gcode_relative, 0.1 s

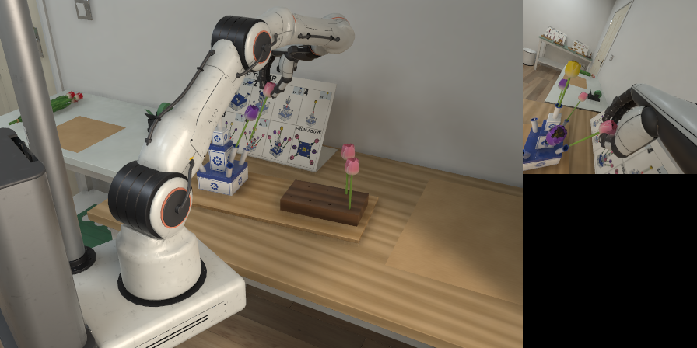R 670 431 315, -15 33 -93, 6 94 33, 24, tips 22 43 176, 34 88 177, 8 90 178, -15 61 79, -31 60 72. Base. Camera -253 -751 850, 52 70 -49, 79 -61 -2

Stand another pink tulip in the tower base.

G91 G1 X-1.8 Y1.9 Z-5.0 A0.0 B0.0 C0.0 S10.0
